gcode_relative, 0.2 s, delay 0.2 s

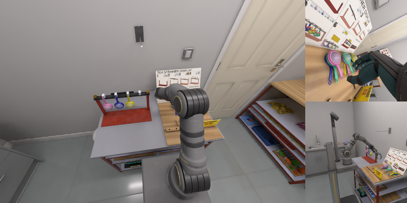R 519 -97 972, -11 -29 -95, 57 -80 18, 29, tips 13 18 105, 18 60 106, 4 60 105. Base. Head -8 47. Camera 19 148 1554, 67 -9 -73, -14 -99 0

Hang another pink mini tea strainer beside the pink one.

G91 G1 X2.7 Y-9.8 Z-31.1 A2.4 B-1.7 C-3.0 S28.4
